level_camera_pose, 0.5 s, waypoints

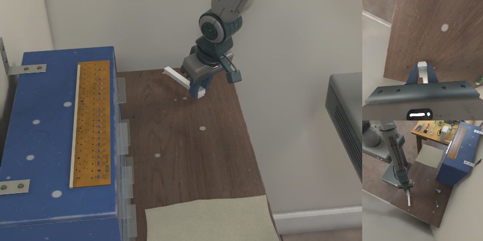R 24 809 1111, -20 94 27, -79 1 -61, 21. Camera 850, -1 63 78, 100 2 0
R506702528480594527421501439021

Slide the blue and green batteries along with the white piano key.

R488702525468595508478501402000
